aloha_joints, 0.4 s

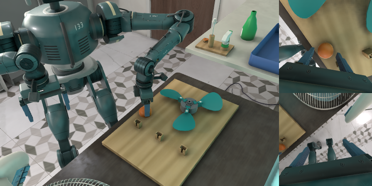R joints 104 41 -86 113 -75 98 -107, 393 -137 221, 0 0 -100, 0 -100 0, 110. L joints 94 60 -107 126 84 -78 140, 360 229 54, 0 0 -100, 96 -28 1, 72. Torso joints 261. Base. Camera 1062 -96 779, -71 30 -64, 42 90 -4
[1.645, 1.052, -1.866, 2.194, 1.461, -1.357, 2.439, 0.66, 1.820, 0.711, -1.500, 1.966, -1.303, 1.709, -1.861, 1.00, 0.261, 0.000, 0.000, 0.000]

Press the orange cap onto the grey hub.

[1.592, 1.043, -1.888, 2.175, 1.402, -1.315, 2.444, 0.66, 1.820, 0.711, -1.500, 1.966, -1.303, 1.709, -1.861, 1.00, 0.261, 0.000, 0.000, 0.000]
